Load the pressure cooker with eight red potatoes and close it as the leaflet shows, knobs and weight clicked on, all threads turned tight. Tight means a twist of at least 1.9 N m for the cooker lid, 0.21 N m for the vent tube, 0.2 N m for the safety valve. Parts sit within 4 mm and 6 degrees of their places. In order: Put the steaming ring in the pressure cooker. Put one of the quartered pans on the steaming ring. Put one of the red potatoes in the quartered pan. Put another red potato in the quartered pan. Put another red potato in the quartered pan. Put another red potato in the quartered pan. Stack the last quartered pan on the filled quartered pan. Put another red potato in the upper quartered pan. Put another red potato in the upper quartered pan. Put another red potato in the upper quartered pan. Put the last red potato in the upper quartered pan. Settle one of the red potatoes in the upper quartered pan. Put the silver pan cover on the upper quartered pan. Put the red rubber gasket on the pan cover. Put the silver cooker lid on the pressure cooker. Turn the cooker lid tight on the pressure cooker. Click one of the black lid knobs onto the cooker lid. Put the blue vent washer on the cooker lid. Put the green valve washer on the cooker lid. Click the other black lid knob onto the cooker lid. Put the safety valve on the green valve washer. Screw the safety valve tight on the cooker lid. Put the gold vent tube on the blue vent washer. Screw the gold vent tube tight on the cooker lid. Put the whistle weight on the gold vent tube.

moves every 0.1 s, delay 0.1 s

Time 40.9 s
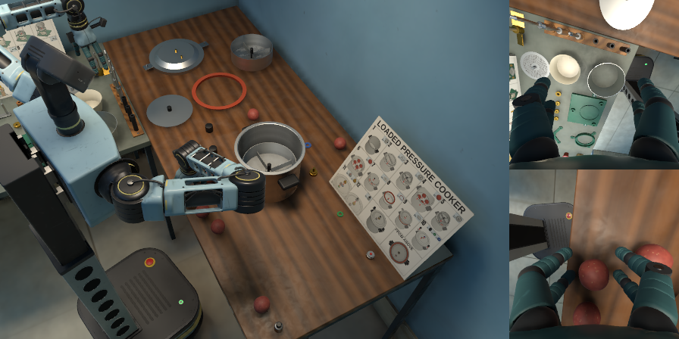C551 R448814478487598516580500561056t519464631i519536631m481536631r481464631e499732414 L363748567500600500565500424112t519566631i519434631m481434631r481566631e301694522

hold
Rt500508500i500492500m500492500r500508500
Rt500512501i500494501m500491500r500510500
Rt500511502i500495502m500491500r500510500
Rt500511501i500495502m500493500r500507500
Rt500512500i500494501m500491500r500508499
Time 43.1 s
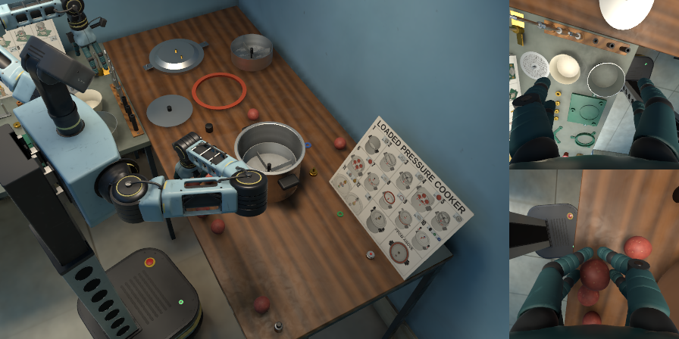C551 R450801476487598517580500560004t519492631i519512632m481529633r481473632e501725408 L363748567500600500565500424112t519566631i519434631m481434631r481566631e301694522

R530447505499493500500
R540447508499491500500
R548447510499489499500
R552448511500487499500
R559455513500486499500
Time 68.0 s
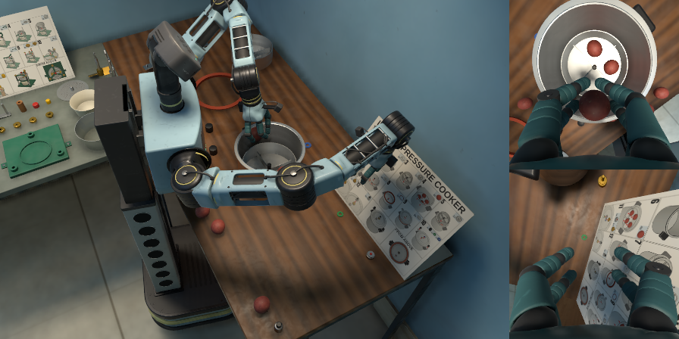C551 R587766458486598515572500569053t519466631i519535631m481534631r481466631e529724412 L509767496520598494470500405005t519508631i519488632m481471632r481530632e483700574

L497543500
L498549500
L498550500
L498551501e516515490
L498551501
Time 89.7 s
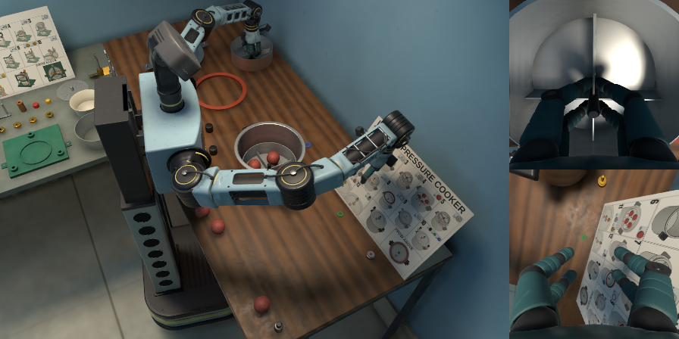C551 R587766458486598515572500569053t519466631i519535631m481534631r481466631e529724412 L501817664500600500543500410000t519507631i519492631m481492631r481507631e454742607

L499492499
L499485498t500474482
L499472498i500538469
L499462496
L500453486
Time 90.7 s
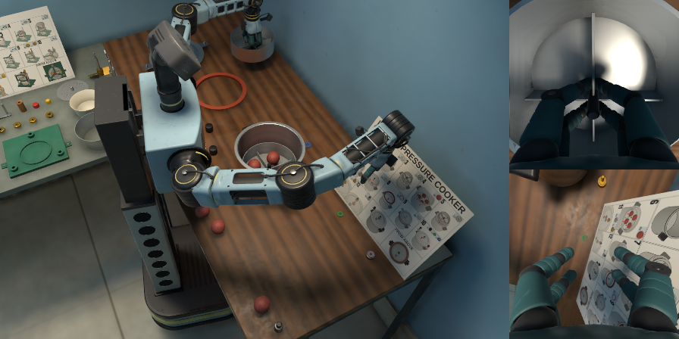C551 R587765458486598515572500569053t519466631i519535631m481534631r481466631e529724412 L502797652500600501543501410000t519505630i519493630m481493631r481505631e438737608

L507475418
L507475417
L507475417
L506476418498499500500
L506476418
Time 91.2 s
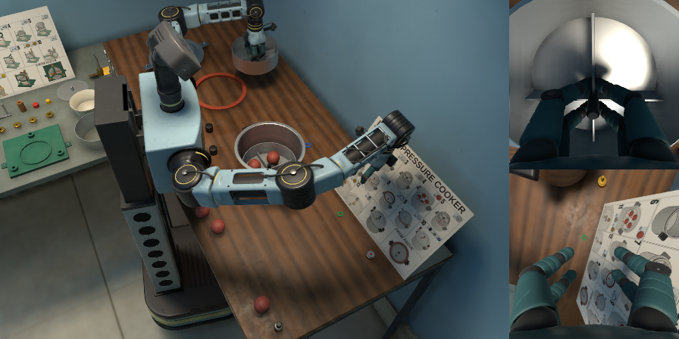C551 R587766458486598515572500569053t519466631i519535631m481534631r481466631e529724412 L505787619500600501543501410000t519505630i519493630m481493631r481505631e429739608

L506476418
L507476418e525484500
L507476417499500501500e532477500
L507476418
L506477418499499501500
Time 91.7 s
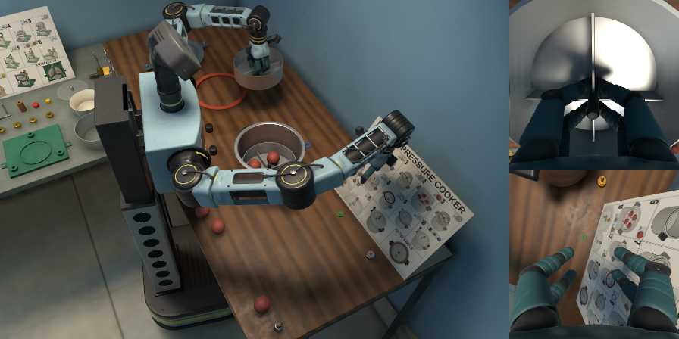C551 R587765458486598515572500569053t519466631i519535631m481534631r481466631e529724412 L508777586501600501544500410000t519505630i519493630m481493631r481505631e436735608

L506480417t500475483m500538468
L506483416e552465485
L506487415e556463478
L506491415e558464471
L507493415499499500500e560467464
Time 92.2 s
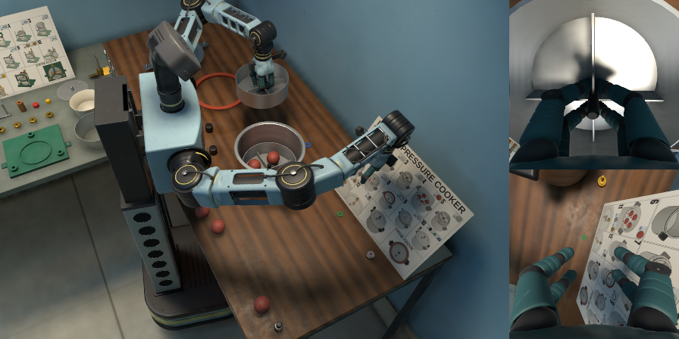C551 R588766458486598515572500569053t519466631i519535631m481534631r481466631e529724412 L511770553500600501545501411000t519505630i519493630m481493631r481505631e455721604

L507495415e560470457
L507496415e558473450
L506496415e553477444
L505497419e547482442
L505497426e539487443
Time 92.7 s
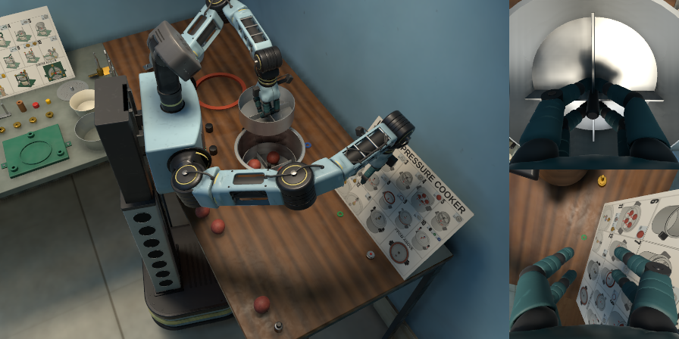C551 R588766458486598515572500569053t519466631i519535631m481534631r481466631e529724412 L515768519499600502546502411000t519505630i519493630m481493631r481505631e479708585

L503499439
L502501453
L500501471
hold
hold
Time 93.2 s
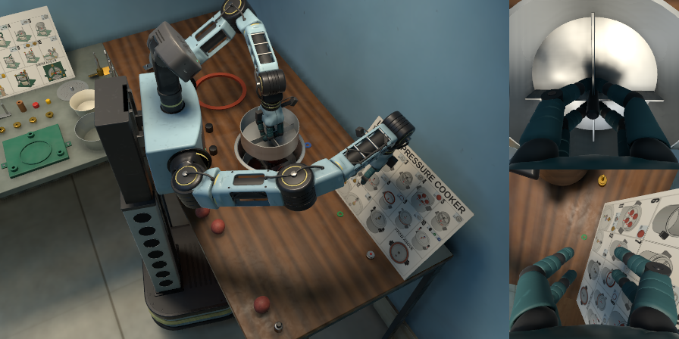C551 R588766458486598515572500569053t519466631i519535631m481534631r481466631e529724412 L516768495499600501546501411000t519505630i519493630m481493631r481505631e491704566

hold
L499499500
hold
L499506500
L500518500501500501500
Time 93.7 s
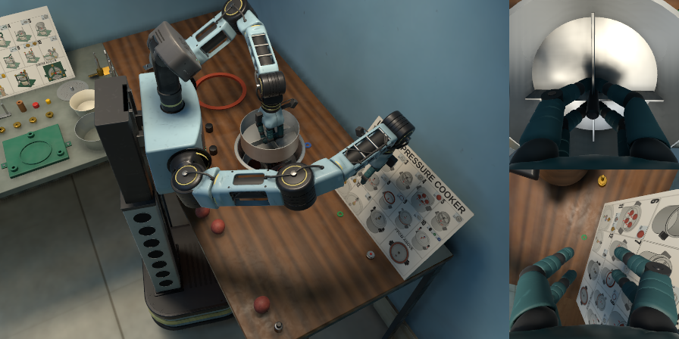C551 R588766458486598515572500569053t519466631i519535631m481534631r481466631e529724412 L516768493500600500546500411000t519505630i519493630m481493631r481505631e492705565

L500531500
L500541501501501501500
L499545500
L498545501
L497540501
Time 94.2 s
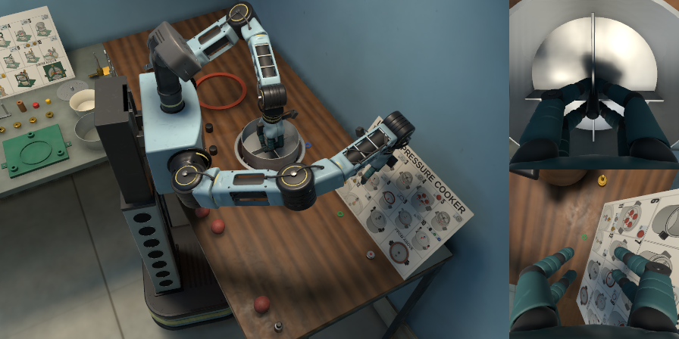C551 R588766458486598515572500569053t519466631i519535631m481534631r481466631e529724412 L517781493498600501545502411000t519505630i519493630m481493631r481505631e495709564

L498531501
L498522500t500476484m500538467
L499515500e503504496
L498510501
hold
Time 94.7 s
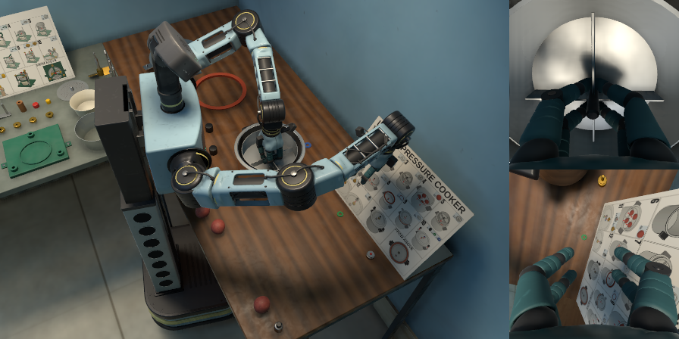C551 R588766458486598515572500569053t519466631i519535631m481534631r481466631e529724412 L517794493498600502545502411000t519505630i519493630m481493630r481505631e498715563

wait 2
L499498500
hold
L499499500t500481489i500531479m500531478r500469478
Lt500493497i500512494m500512494r500488494
L499498501t500501500i500499500m500499500r500501500
Lt500503500i500497500m500497500r500503500
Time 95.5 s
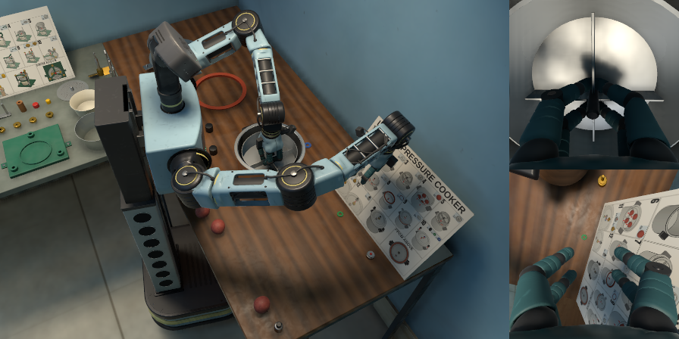C551 R588766458486598515572500569053t519466631i519535631m481534631r481466631e529724412 L517796493498600501545502411000t519506630i519493631m481493631r481506631e498715562

Lt500505500i500495500m500495500r500505500
L499498500t500512500i500489500m500489500r500512500
L499496500r500511500
L499483500t500507500i500494500m500493500r500508500
L499467501m500498500r500503500
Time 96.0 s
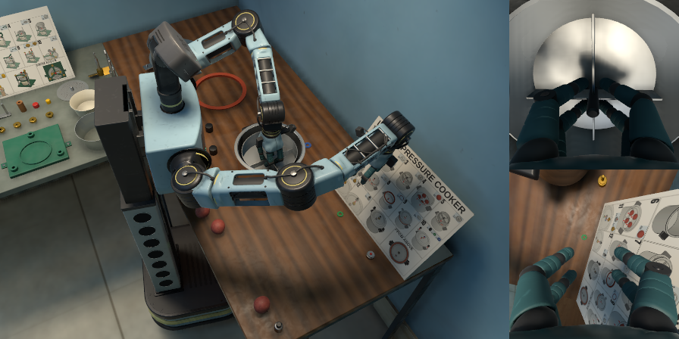C551 R588766458486598515572500569053t519466631i519535631m481534631r481466631e529724412 L517795493498600501545502411018t519517631i519483631m481483631r481516631e498714562

L498454501
L498449501
L498452500
L499459500
L499473500
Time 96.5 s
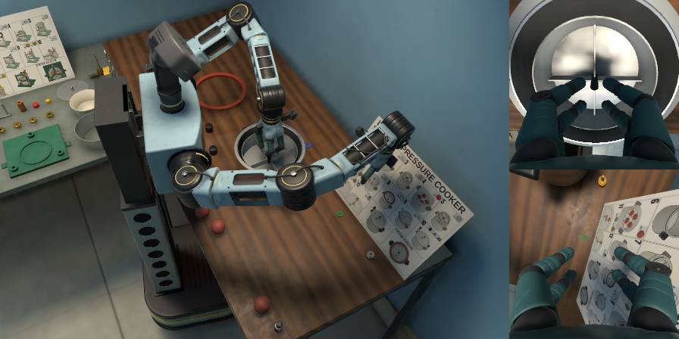C551 R587766458486598515572500569053t519466631i519535631m481534631r481466631e529724412 L517778494499600501545501411022t519519631i519481631m481481631r481519631e494708565

hold
hold
hold
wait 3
L499500502
hold
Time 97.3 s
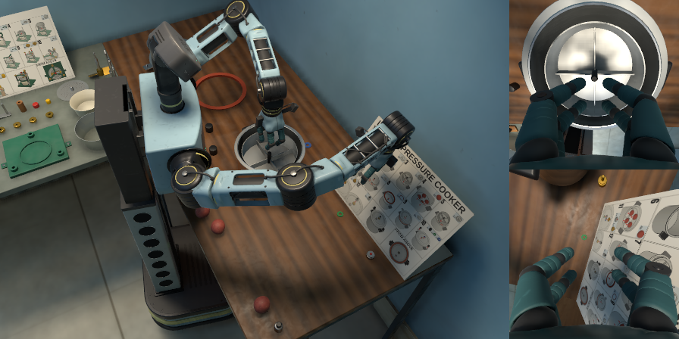C551 R588766458486598515572500569053t519466631i519535631m481534631r481466631e529724412 L517772493498600501545502411021t519519631i519481631m481481631r481519631e493706565

hold
hold
hold
B497499497
B486498490
B472496479
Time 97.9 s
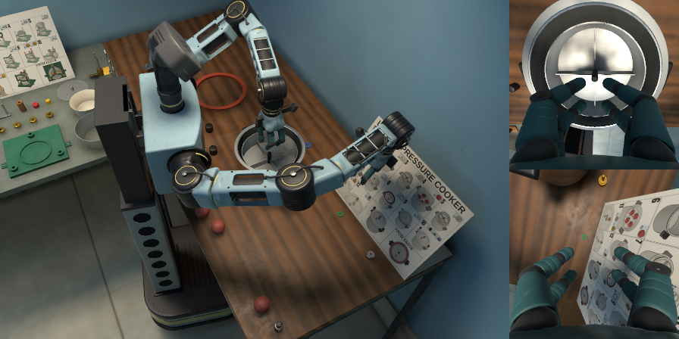C551 R587766457486598515572500569053t519466631i519535631m481534631r481466631e529724412 L516772493498600501544502410021t519519631i519481631m481481631r481519631e493706565

B457494468
B447492459
B440491454
L499500500 B438491452
B440492454
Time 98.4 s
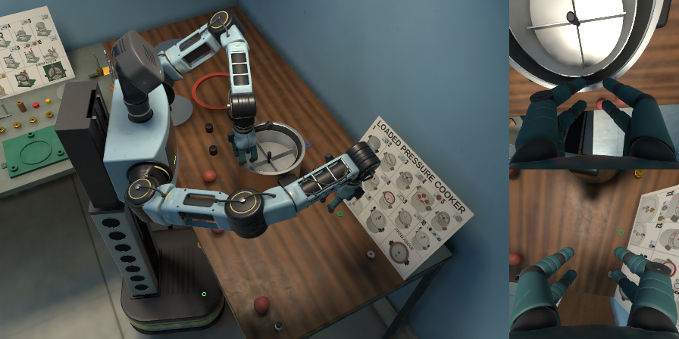C551 R559765428488598517581500559053t519466631i519535631m481534631r481466631e499724393 L493772474499600502532502405021t519519631i519481631m481481631r481519631e482706550

B447493460
B458494468
B471495478
B486498489
hold
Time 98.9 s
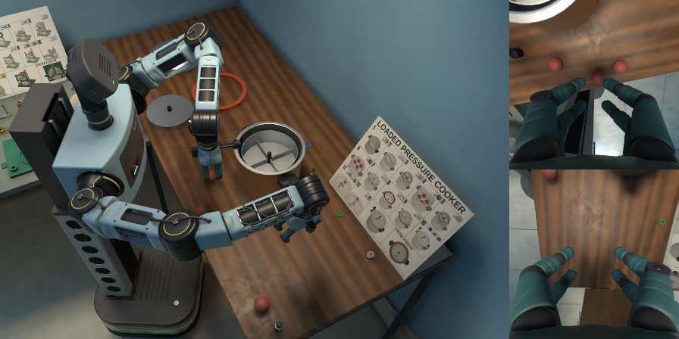C551 R530765407490598518587500549053t519466631i519535631m481534631r481466631e465724379 L471772460499600502521502402021t519519631i519481631m481481631r481519631e467707535

hold
hold
hold
hold
hold
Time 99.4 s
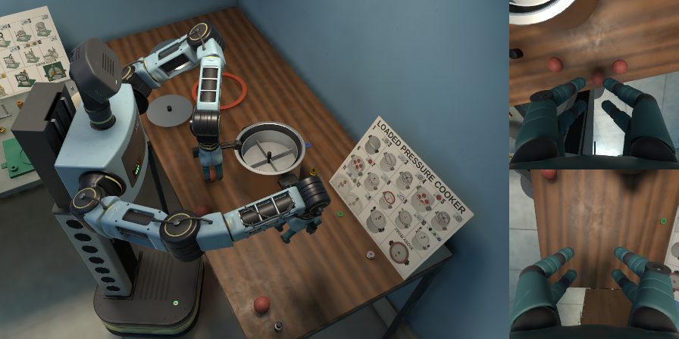C551 R531766407490598518587500549053t519466631i519535631m481534631r481466631e463724378 L472772460499600502521502402021t519519631i519481631m481481631r481519631e467706535

hold
hold
L501511493500503497500t500511500i500489500m500488500r500511500
L502524484499507494500t500518500i500482500m500482500r500517500
L504541472499511491500i500484500r500516500
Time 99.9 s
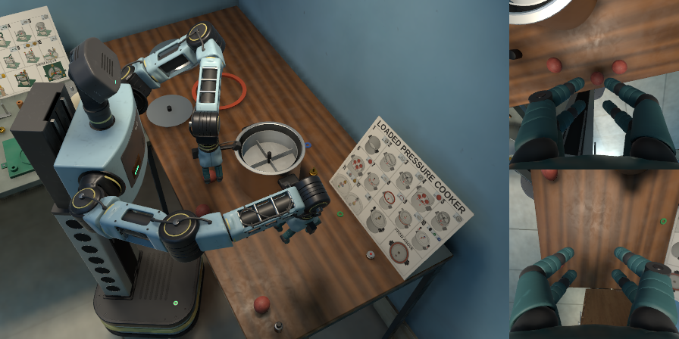C551 R531766407490598518587500549053t519466631i519535631m481534631r481466631e463724378 L472773459500600502520502402031t519524631i519477631m481477631r481523631e467707534

L507551466499514489500t500509500
L508558462499515487500
L508558464500515487500
L505551471499512489500
L503540480499509492500
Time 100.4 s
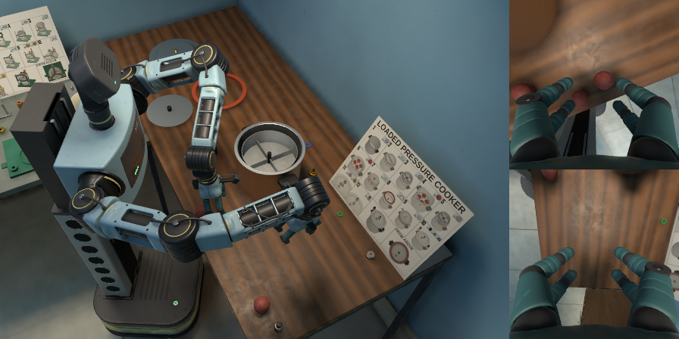C551 R531766407490598518587500549053t519466631i519535631m481534631r481466631e463724378 L476795445515599501501501400056t519537631i519464631m481464631r481536631e471713518

L501525489499505495500
hold
hold
hold
hold
